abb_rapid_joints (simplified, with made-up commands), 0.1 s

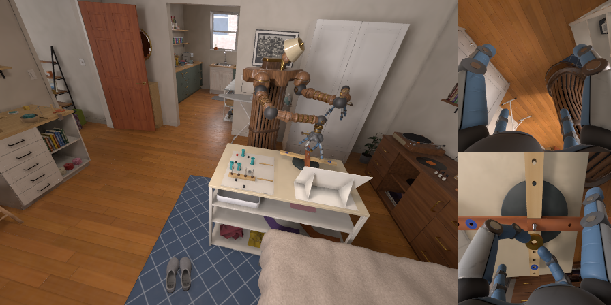R joints 23 83 -96 96 83 -86 -22, 640 3 955, 0 0 -100, -8 100 0, 29, tips 0 -25 162, 129 0 171, 0 23 162, -120 0 176. L joints 7 87 84 126 -92 -96 30, 250 667 1079, 0 0 -100, 95 -31 0, 195, tips 0 110 179, 110 0 179, 0 -110 179, -110 0 179. Torso joints 348. Base. Camera 1700 -1247 1790, -78 34 -53, 37 93 6
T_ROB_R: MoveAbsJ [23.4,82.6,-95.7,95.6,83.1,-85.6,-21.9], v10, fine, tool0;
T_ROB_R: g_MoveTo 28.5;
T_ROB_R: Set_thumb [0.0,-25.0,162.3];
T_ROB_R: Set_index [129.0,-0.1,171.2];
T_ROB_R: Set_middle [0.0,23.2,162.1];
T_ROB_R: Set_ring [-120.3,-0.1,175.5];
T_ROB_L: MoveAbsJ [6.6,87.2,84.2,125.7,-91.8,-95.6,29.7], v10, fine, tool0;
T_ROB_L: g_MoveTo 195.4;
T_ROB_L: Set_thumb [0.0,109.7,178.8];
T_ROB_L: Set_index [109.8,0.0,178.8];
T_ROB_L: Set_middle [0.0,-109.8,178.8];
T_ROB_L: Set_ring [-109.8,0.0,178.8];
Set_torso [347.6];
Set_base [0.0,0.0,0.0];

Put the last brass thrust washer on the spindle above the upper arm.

T_ROB_R: MoveAbsJ [23.5,82.3,-95.8,95.7,82.8,-85.3,-21.9], v30, fine, tool0;
T_ROB_R: g_MoveTo 14.0;
T_ROB_R: Set_thumb [0.0,-20.4,159.3];
T_ROB_R: Set_index [128.7,0.0,171.4];
T_ROB_R: Set_middle [0.1,16.9,158.2];
T_ROB_R: Set_ring [-120.7,-0.1,175.4];
T_ROB_L: MoveAbsJ [6.7,87.2,84.2,125.6,-91.8,-95.6,29.7], v10, fine, tool0;
